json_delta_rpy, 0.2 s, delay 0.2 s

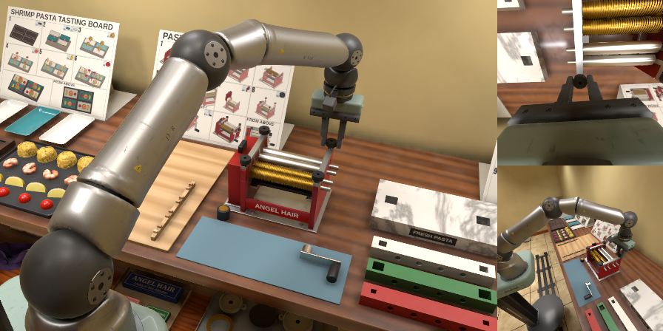R 681 -230 160, 0 0 -100, -6 100 0, 26. Base. Camera -286 -372 777, 76 28 -59, 35 -94 2

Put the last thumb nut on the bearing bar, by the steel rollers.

{"arm": {"position": {"x": 0.1, "y": 0.0, "z": -1.0}, "rotation": {"roll": -0.2, "pitch": 0.4, "yaw": 22.8}, "grip": 0.37}}
